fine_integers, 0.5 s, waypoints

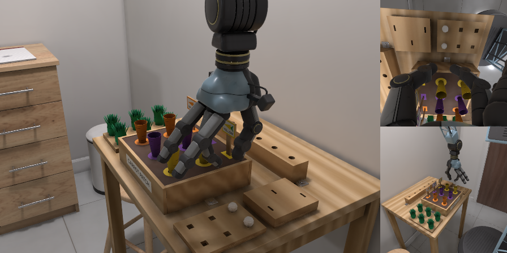R 475 60 131, 0 0 -100, -98 -21 0, 26, tips 0 -26 176, 30 125 157, 0 24 178, -30 124 157. Camera 217 -503 472, 28 87 -42, 95 -31 0
47549,6022,13106,-24438,19728,102,2639,0,-2597,17600,3034,12484,15672,0,2372,17834,-3034,12441,15672

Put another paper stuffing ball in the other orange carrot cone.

49013,-1833,7008,-24432,19735,54,2632,0,-2569,17591,3034,12525,15676,0,2340,17826,-3034,12448,15663
